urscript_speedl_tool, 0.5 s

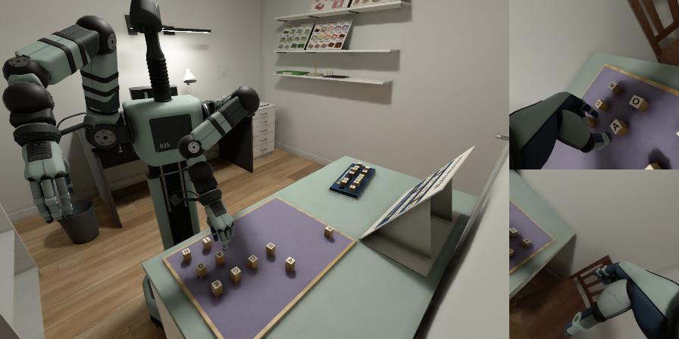R -367 259 385, 0 100 0, 52 0 -85, 81, tips 13 -10 103, 18 89 104, 3 90 105, -11 90 102. L -99 475 496, 1 100 0, -63 1 78, 20, tips 13 -17 104, 13 -62 105, 5 -37 62, -8 -34 55. Base. Camera 561, 0 45 89, 100 1 0

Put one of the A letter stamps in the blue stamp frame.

speedl(in_tool([0.000, 0.000, 0.000, 0.00, 0.00, 0.00]), a=5) # right
rq_move(0) # right
set_thumb([0.000, 0.000, 0.000]) # right
set_index([0.000, 0.000, 0.000]) # right
set_middle([0.000, 0.000, 0.000]) # right
set_ring([0.000, 0.000, 0.000]) # right
speedl(in_tool([0.007, 0.003, 0.040, 0.00, 0.00, -0.02]), a=5) # left
rq_move(201) # left
set_thumb([0.000, -0.005, -0.001]) # left
set_index([0.000, 0.007, -0.001]) # left
set_middle([0.000, 0.000, 0.000]) # left
set_ring([0.000, 0.000, 0.000]) # left
set_base([0.000, 0.000, 0.000])
